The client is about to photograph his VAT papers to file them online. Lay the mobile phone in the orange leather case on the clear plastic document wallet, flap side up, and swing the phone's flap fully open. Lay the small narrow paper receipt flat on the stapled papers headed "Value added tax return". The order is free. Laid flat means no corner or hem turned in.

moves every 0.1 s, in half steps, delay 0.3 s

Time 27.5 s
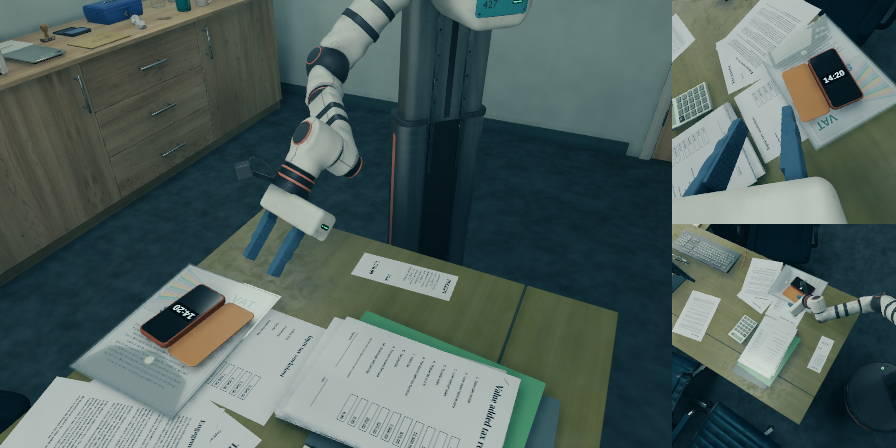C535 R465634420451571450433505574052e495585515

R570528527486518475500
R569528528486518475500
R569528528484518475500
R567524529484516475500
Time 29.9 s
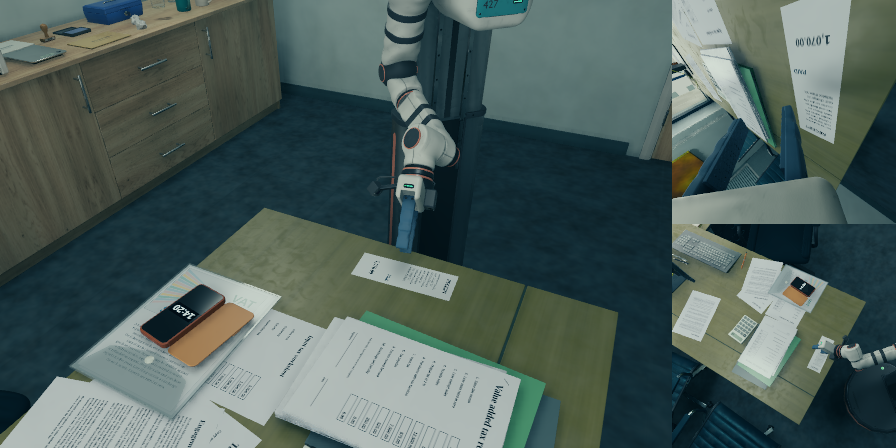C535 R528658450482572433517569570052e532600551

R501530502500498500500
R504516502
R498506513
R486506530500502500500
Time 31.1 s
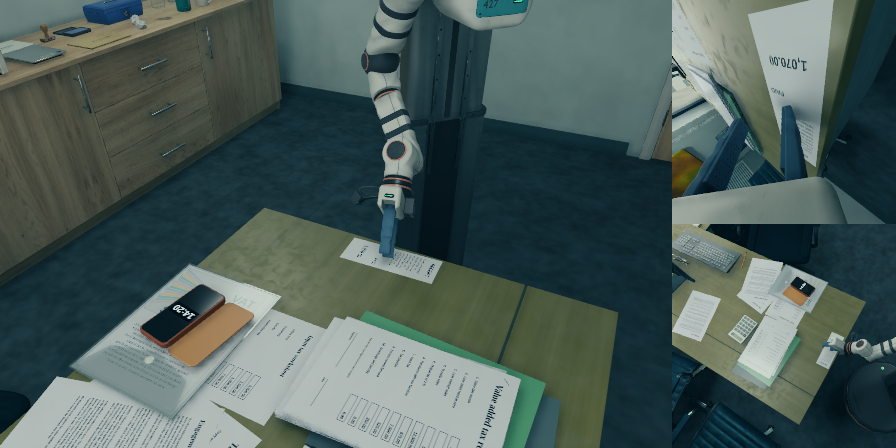C535 R520667466483571432517570569052e522594559

R480500538497504500500
R487488519487504500500
R503478513479504500500
R518480530475504498500
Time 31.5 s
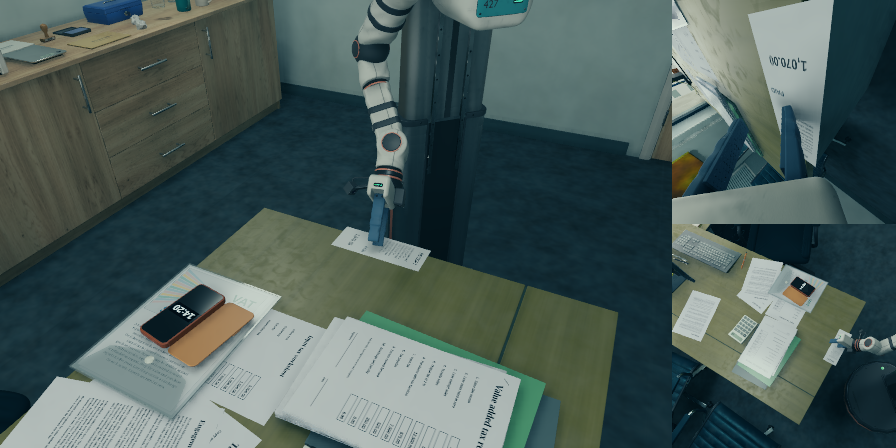C535 R516667475481570432519571568052e516589564

R529490549473504499500
R538504563473504499500
R534510552479502497500
R518508524
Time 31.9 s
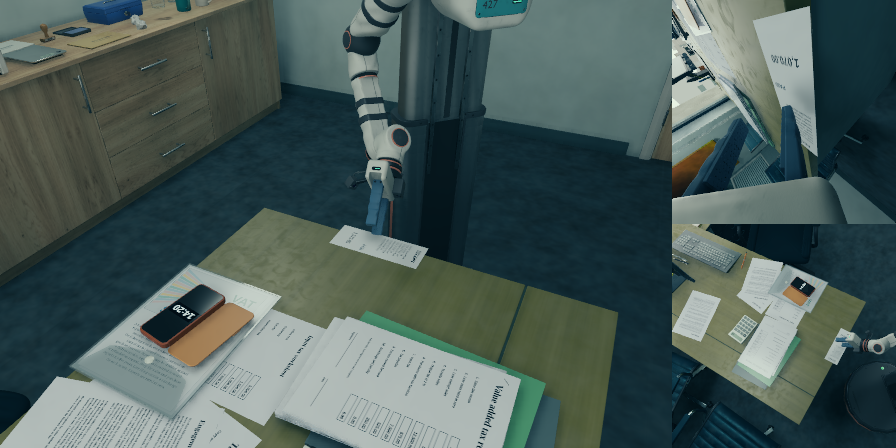C535 R518663482478556420521583552052e514585568

hold
R500500497
hold
R504512499500500500494
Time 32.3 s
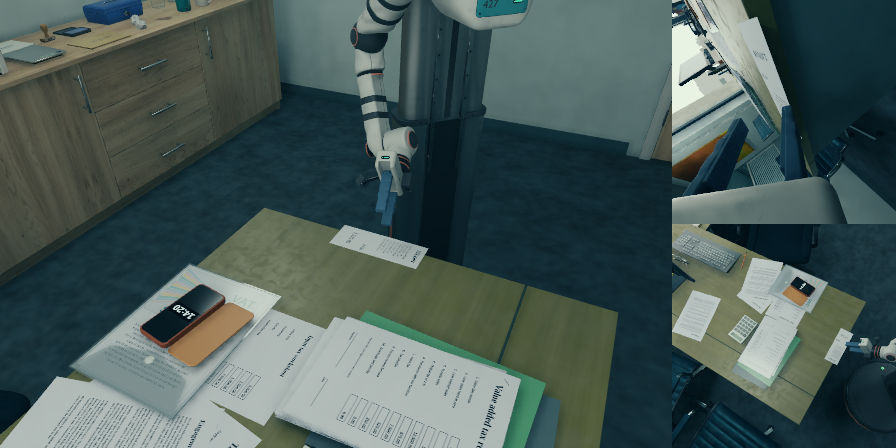C535 R522665489478549415523587544052e517585570

R508538491
R504544480
R495528475
R488516474
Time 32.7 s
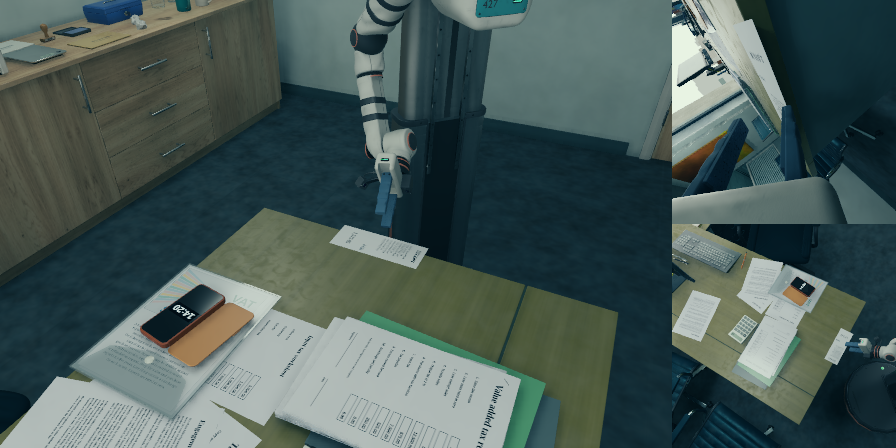C535 R523669489478549415523587544046e518587567

R484510469
R488496474501500502490
R494478487
R499466496500500500486
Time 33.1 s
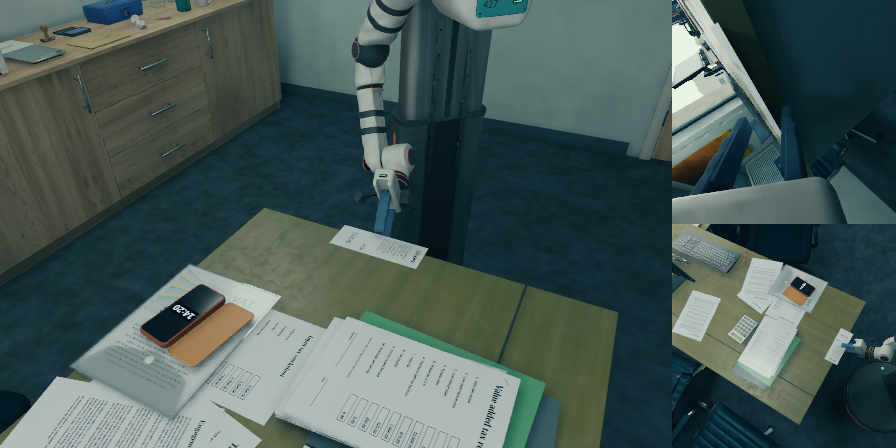C535 R520673482478549415523587544046e517591561

R500464497
R499468493500500500490
R497474490
R497482490
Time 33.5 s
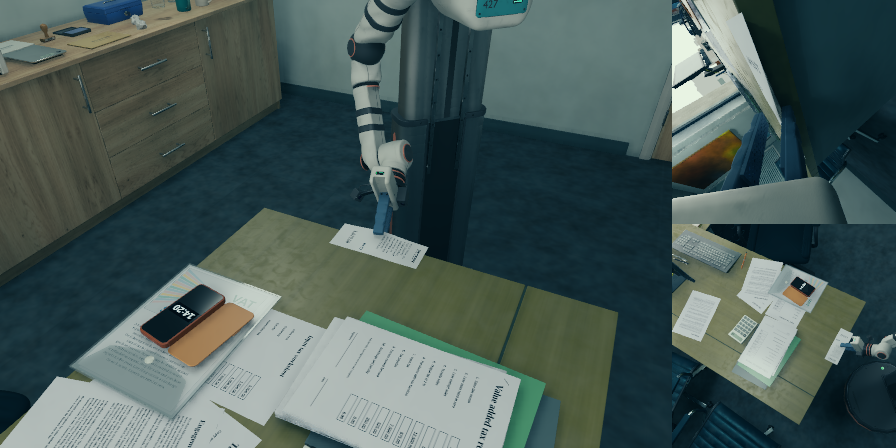C535 R519667480478549416523587545022e515589564

R500492494
hold
hold
R502500499500500500487
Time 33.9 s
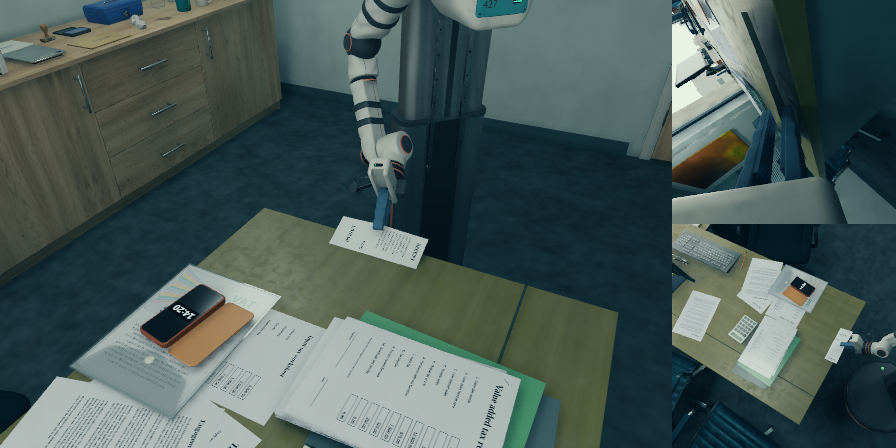C535 R518663479479549416523586545013e513587565

hold
hold
hold
hold
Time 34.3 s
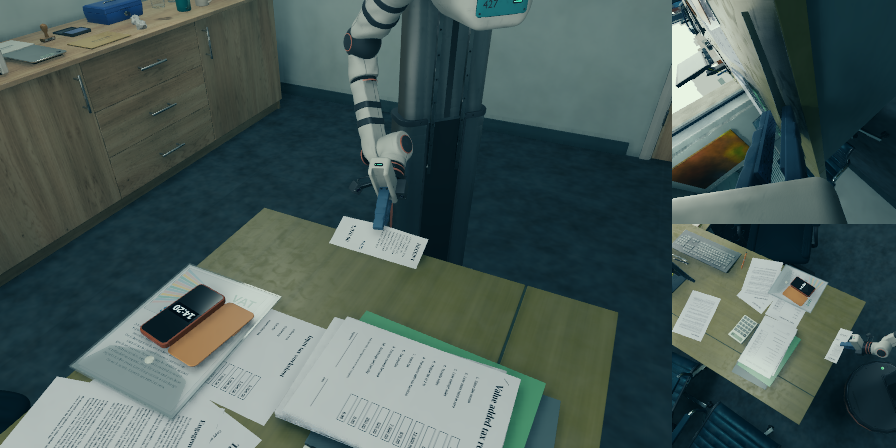C535 R518663479479549416523586545013e513587565

hold
R502490499
R500474497
R497454490503500500500
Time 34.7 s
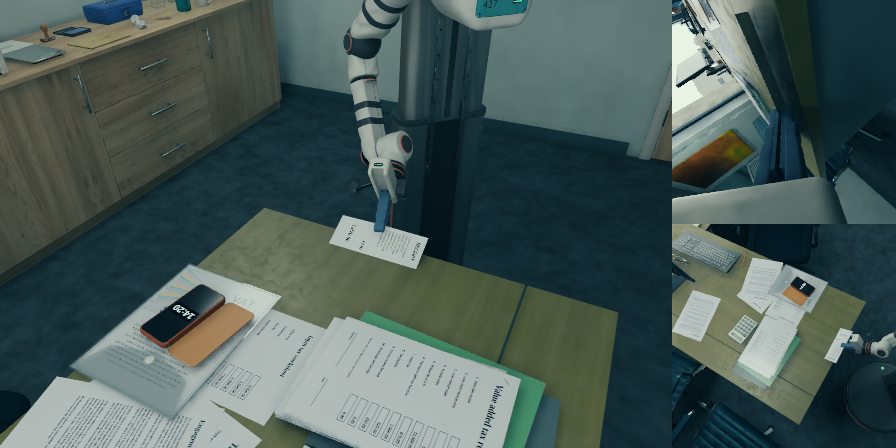C535 R518663479479549416523586545002e513587565

R490436479506500498500
R492444478506500498500
R498472488502502499500
R502492496500502500500
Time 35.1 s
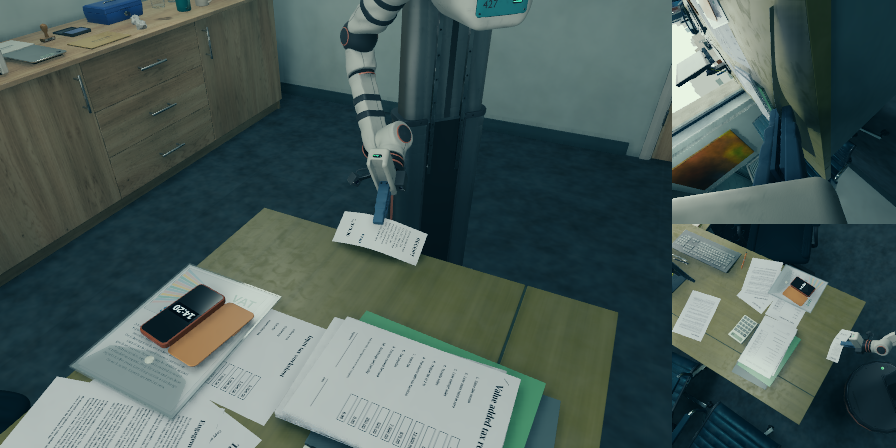C535 R517654477480552417524585548002e510582568

hold
hold
hold
hold
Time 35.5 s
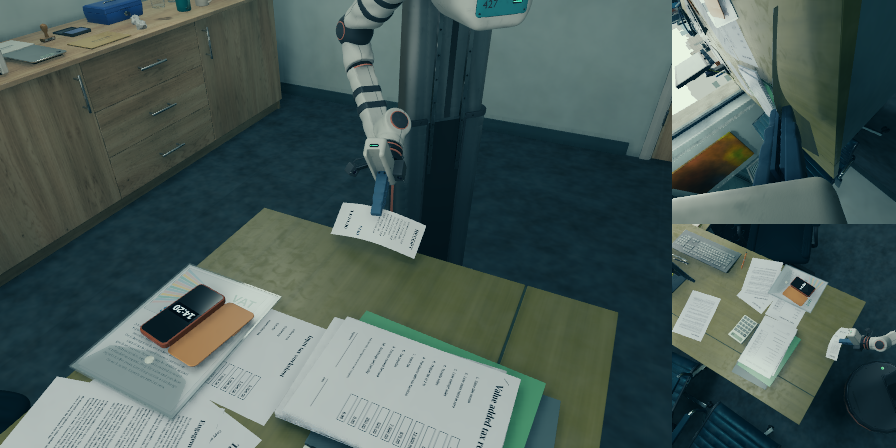C535 R516650475480554418525584549002e509581569

hold
R502502496
R503502495
hold
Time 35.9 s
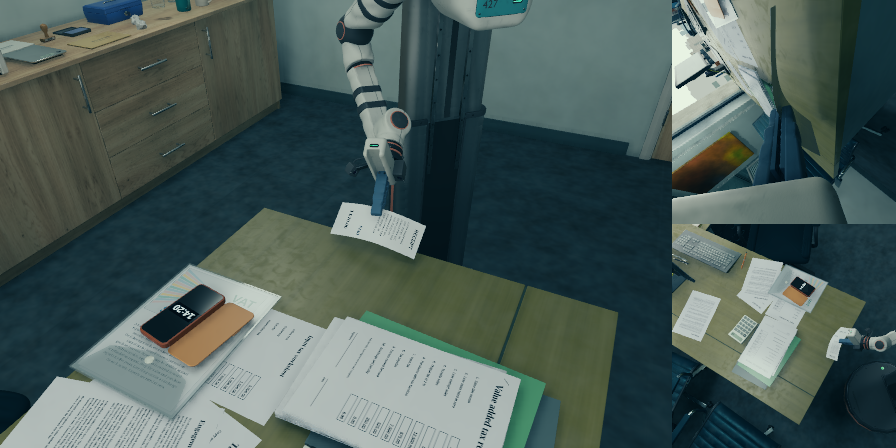C535 R516650475480554418525584549002e509581569

hold
R502492475500502500500
R500482448
R502478425503504500500
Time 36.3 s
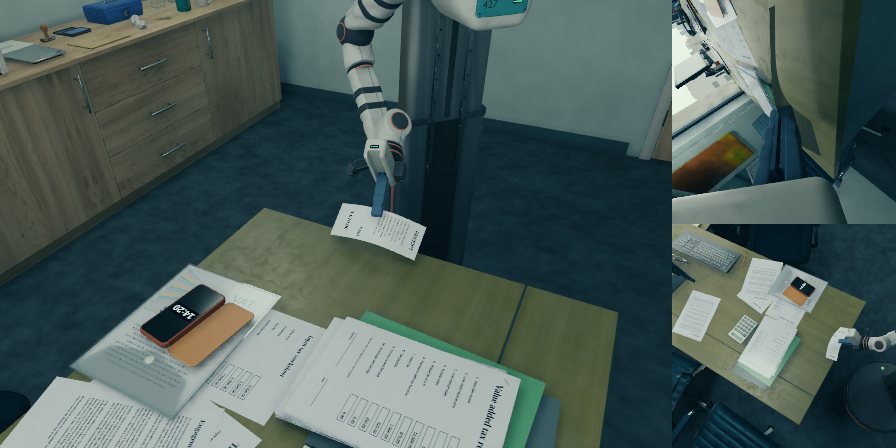C535 R517650475480554418525584549002e509582569

R503476408504504499500
R505478401503504497500
R508482401502504499500
R511486402504502499500
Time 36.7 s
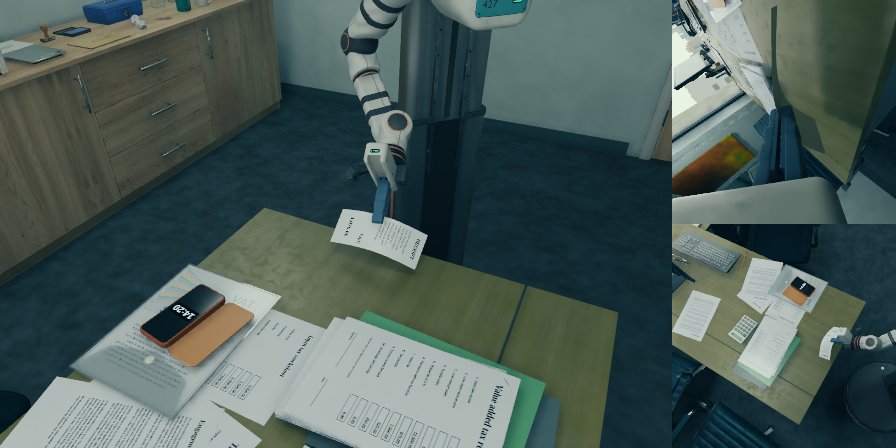C535 R516646459479556420527582550002e513589561

R512486400504500499500
R513484402504500499500
R513480402504500499500
R516478402504498499500
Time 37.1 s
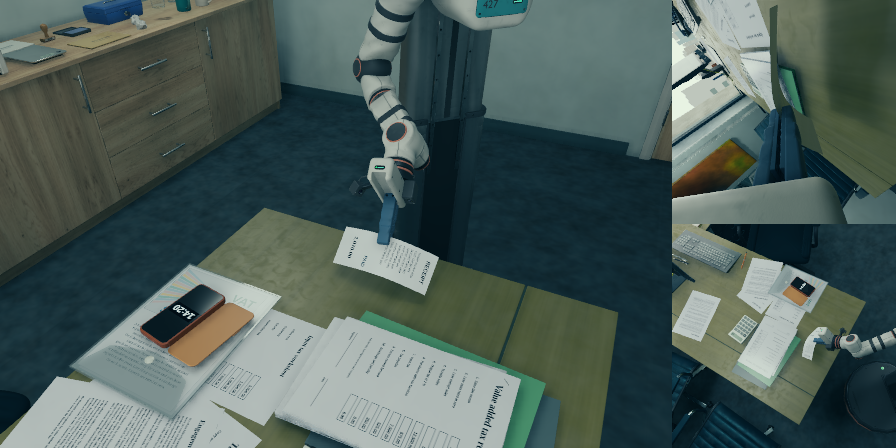C535 R518644437479558422529580552002e520599544

R515476403504498499500
R515472403503498497500
R516470405502496499500
R515468406503496500500
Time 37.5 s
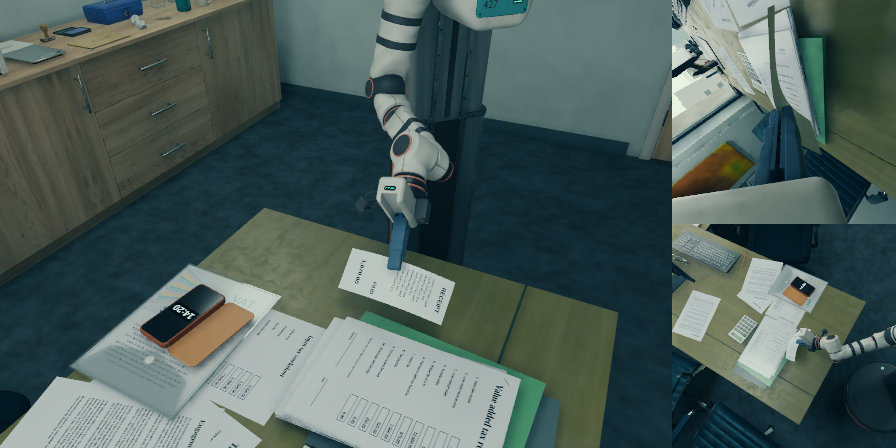C535 R521640415480561424530578555002e526602524

R514466409502496499500
R512468424502496499500
R510472444502496499500
R507482471
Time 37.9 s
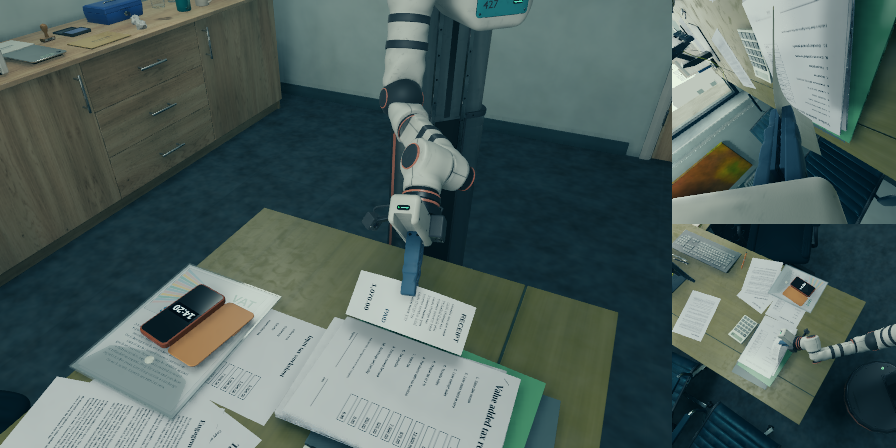C535 R524634394483564425529576558002e532598502

R502492493
hold
hold
hold
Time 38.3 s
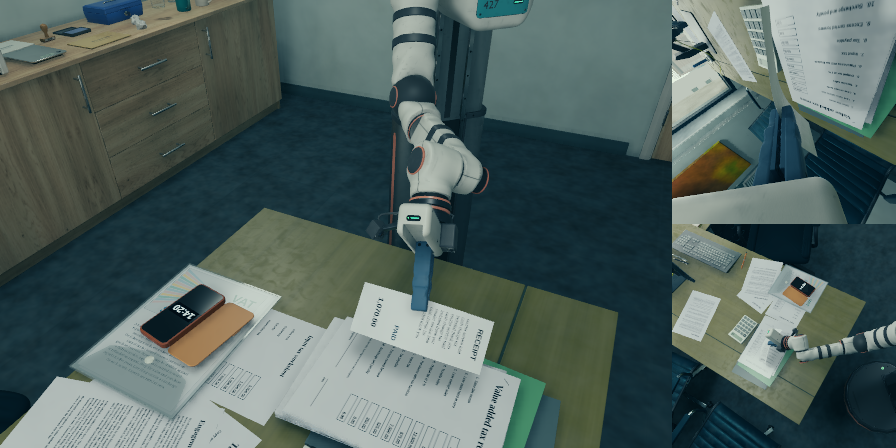C535 R526630386485564425529575559002e535594494

hold
R500498503
hold
R501498504
hold
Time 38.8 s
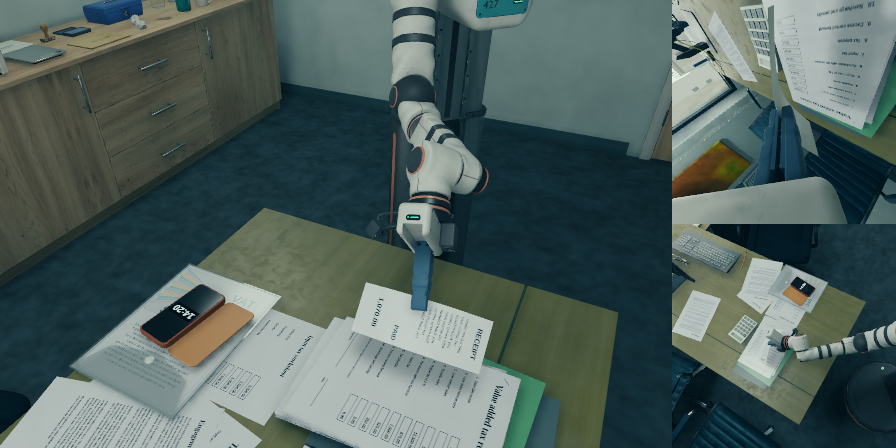C535 R526630386485564425529576559002e535594495

hold
hold
hold
R501506502e499508498
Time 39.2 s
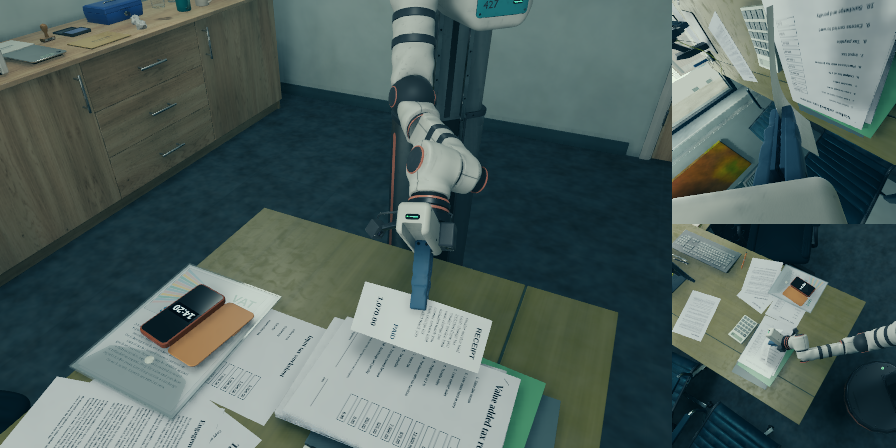C535 R525630387485564425529576559002e534594495

R501522502e499524498
R501538502e499538498
R501548502e500542500
R501550502e500540500
R501544502e500540500
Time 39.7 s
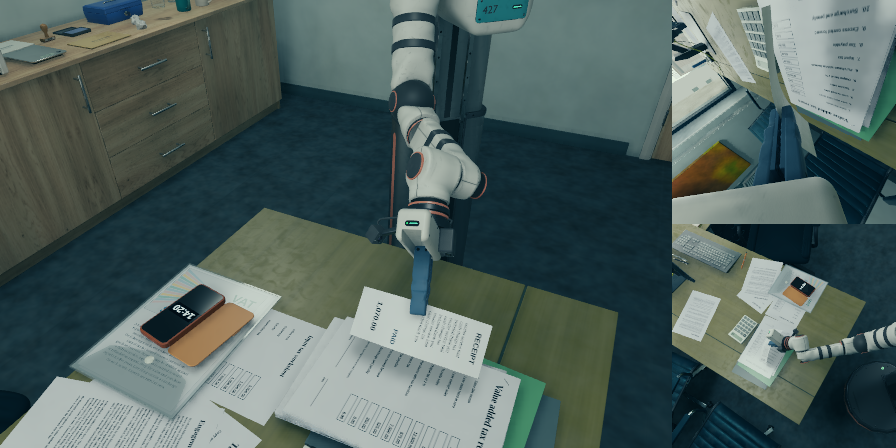C535 R525635386485564425529576559002e535599495

R503538503e499540498
R503530503e497540500
R500516503e497530500
hold
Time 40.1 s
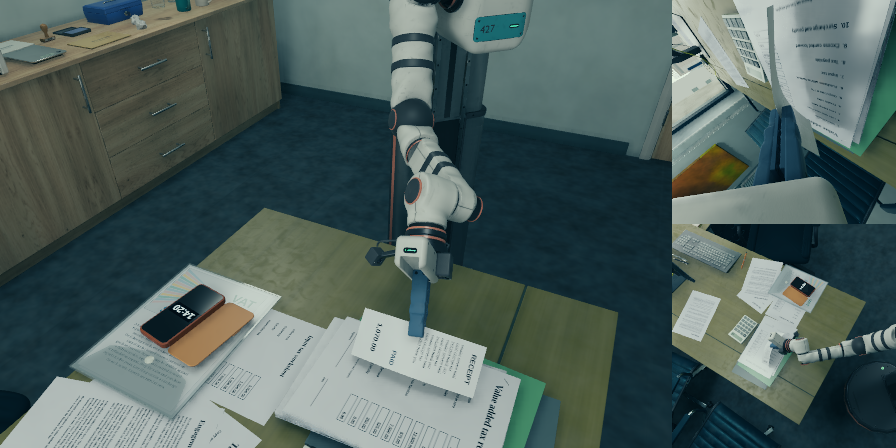C535 R526647387485564425529576559002e535608495

hold
hold
hold
hold
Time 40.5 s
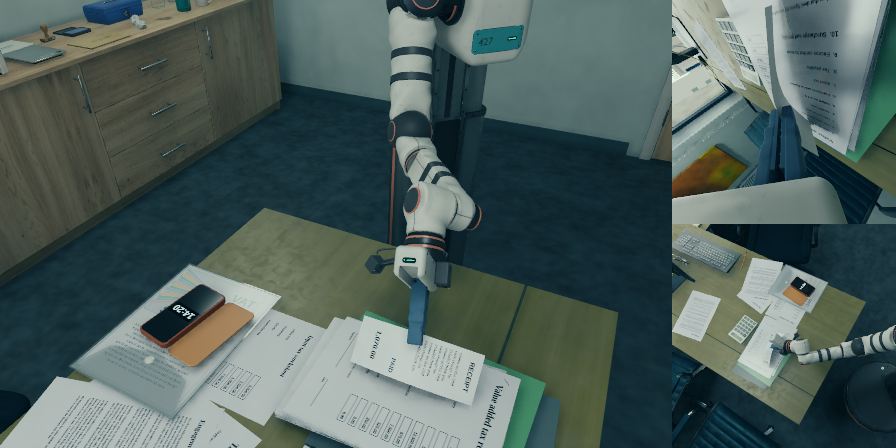C535 R525648387485564425529576559002e534612495

R501516502498500501500
R503530503497500503529
R503522503
hold
hold
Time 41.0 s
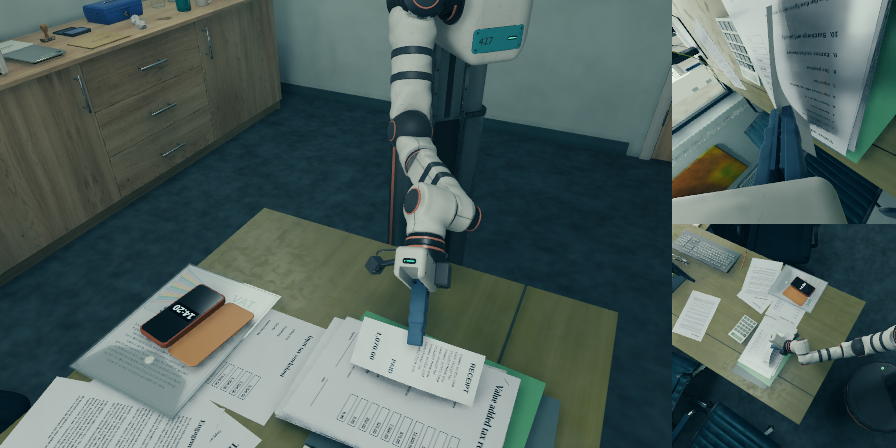C535 R525651387485564424528576558002e535612495

hold
hold
R501500502502500499519
R501504504513500491500
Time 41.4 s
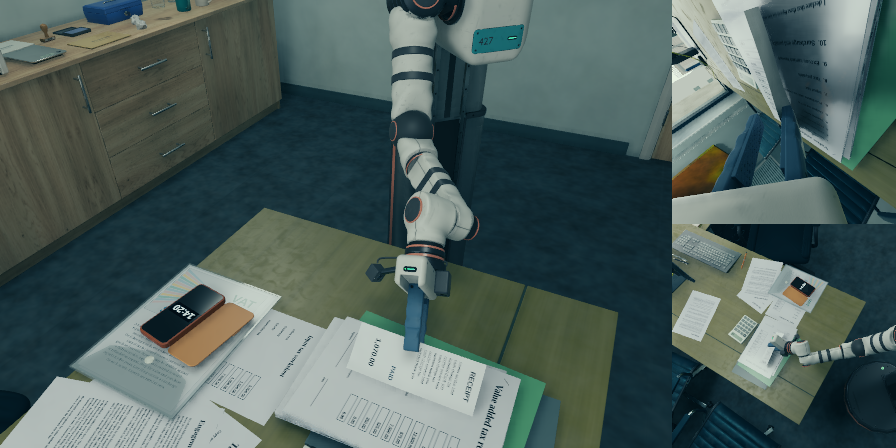C535 R526653387484563424528577558031e535612495

R504510507527500485519
R505514509532500486500
R505514509534498484517
R506510510533498483500
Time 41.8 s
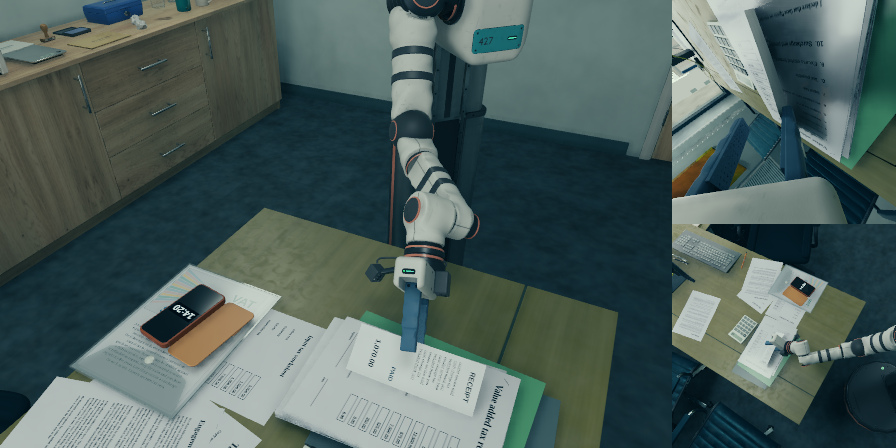C535 R526654387487569429531571563055e535610492

R505508509533500483512
R505508512534500484500
R506504513530500485500
R505500509516500491500
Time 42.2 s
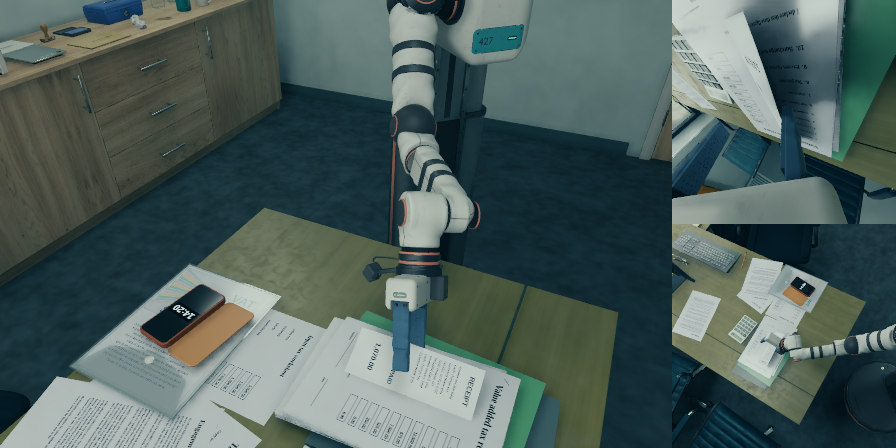C535 R527657389499588452539545580090e535602482

R501496504506500498500
hold
hold
R503500503
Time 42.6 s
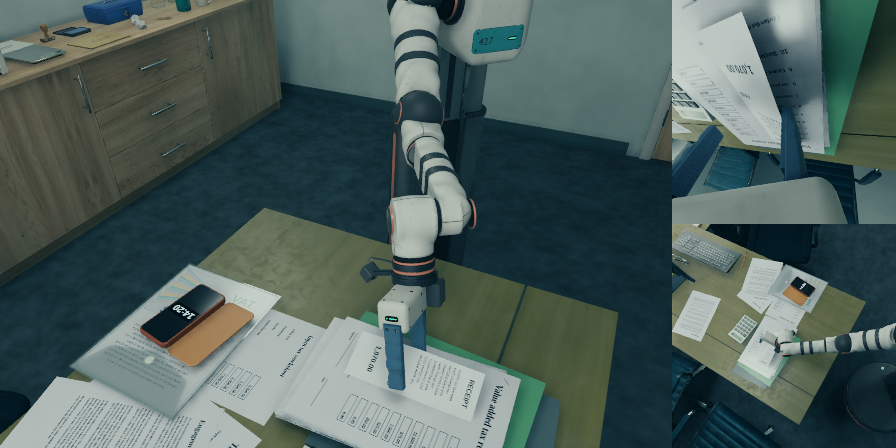C535 R527658390506594465542529586090e536594475

hold
hold
R503498503
hold
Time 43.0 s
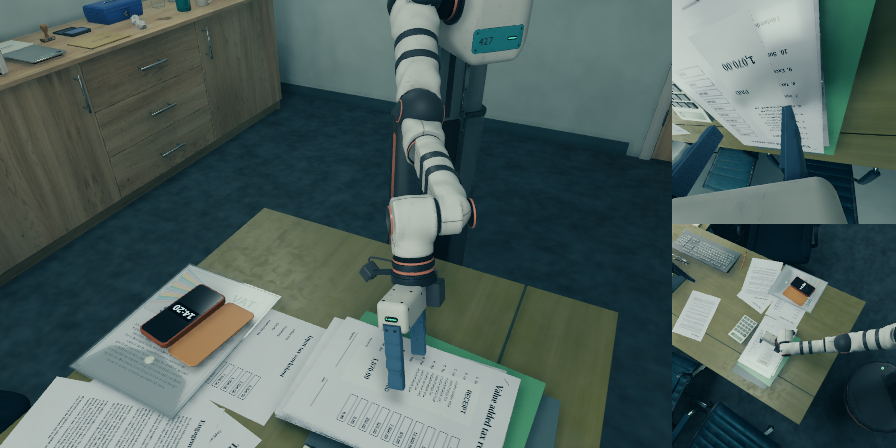C535 R527658390506594465542529586090e536594475

hold
R501498504
hold
R501490504497500500506
R502474509494500500500
R501458520489500499500
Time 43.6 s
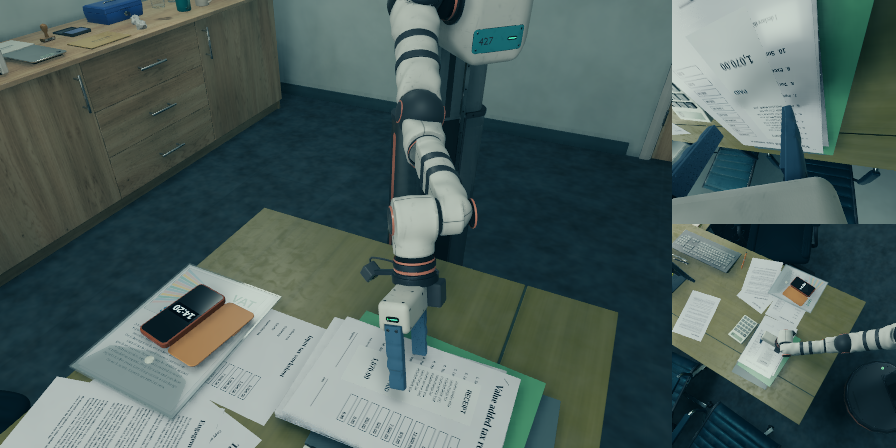C535 R528658391505594465542529586090e536594476

R504444533482500497500
R505438543478500495500
R507436560475500495500
R508436577475500495500
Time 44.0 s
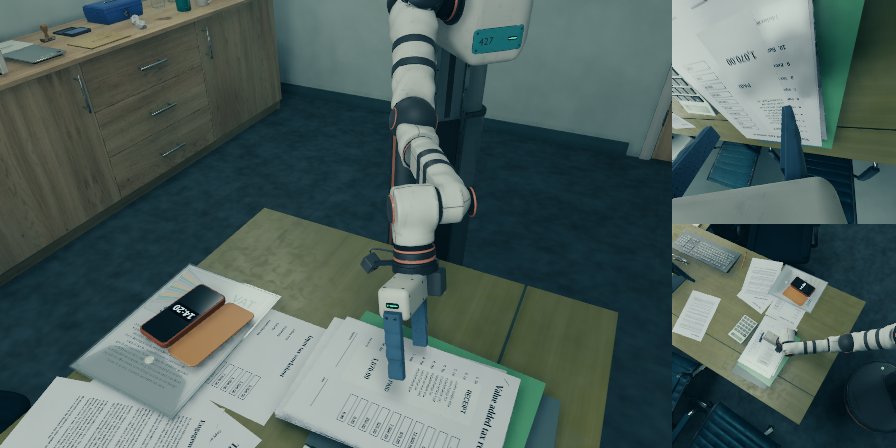C535 R528652393506591459542535584096e530605486

R511444590478498495500
R514456596483498496500
R513472589492498497500
R511488575
